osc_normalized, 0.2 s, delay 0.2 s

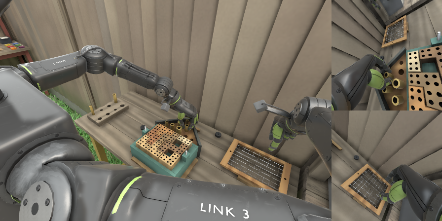R 541 -436 190, -1 0 -100, 99 16 -1, 24, tips 15 20 124, 15 74 126, 6 44 74, -10 40 66, -22 39 59. L 531 -123 87, 3 -1 -100, -51 86 -3, 11, tips 15 -32 124, 23 -57 125, 6 -60 125, -10 -43 56, -22 -42 51. Base. Camera 35 -377 593, 63 48 -60, 61 -79 1

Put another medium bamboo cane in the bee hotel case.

[0.000, 0.000, 0.000, 0.000, 0.000, 0.000, 0.50, 0.000, 0.000, 0.000, 0.000, 0.000, 0.000, 0.000, 0.000, 0.000, 0.000, 0.000, 0.000, 0.000, 0.000, 0.000, 0.002, 0.006, 0.075, 0.000, 0.000, 0.000, 0.41, -0.001, 0.047, 0.001, 0.001, -0.061, 0.001, 0.000, -0.049, 0.001, 0.001, 0.008, 0.014, 0.001, 0.007, 0.012, 0.000, 0.000, 0.000]
